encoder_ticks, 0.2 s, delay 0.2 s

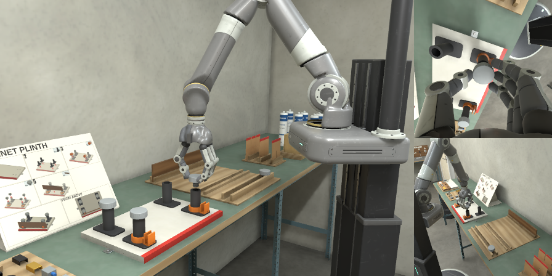R joints 26 29 17 126 -26 32 -160, 478 -76 149, 0 0 -100, -92 38 0, 44, tips 0 -33 176, 30 25 177, 0 34 179, -30 25 177. Torso joints 918. Base. Camera 512 1193 535, -5 -98 -20, -100 5 1
2342,2375,2246,3481,1750,2411,226,44,0,-33,176,30,25,177,0,34,179,-30,25,177,918,0,0,2048

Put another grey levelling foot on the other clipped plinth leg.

2346,2383,2248,3476,1750,2415,222,28,0,-25,174,30,23,177,0,24,176,-30,23,177,918,0,0,2048
